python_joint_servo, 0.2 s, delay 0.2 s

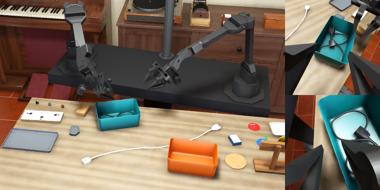R joints 29 19 102 41 60 78, 379 -156 107, -20 55 -81, 94 33 0, 29. L joints 58 10 106 152 -11 30, 362 15 192, 50 -64 -59, -79 -61 -1, 50. Camera 1724 316 1137, -79 -19 -58, -25 97 2
right.servo_j([0.514, 0.329, 1.774, 0.723, 1.050, 1.368])
right.gripper.move(0.029)
left.servo_j([1.018, 0.181, 1.847, 2.654, -0.193, 0.528])
left.gripper.move(0.050)

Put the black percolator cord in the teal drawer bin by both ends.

right.servo_j([0.526, 0.388, 1.781, 0.754, 0.993, 1.300])
right.gripper.move(0.005)
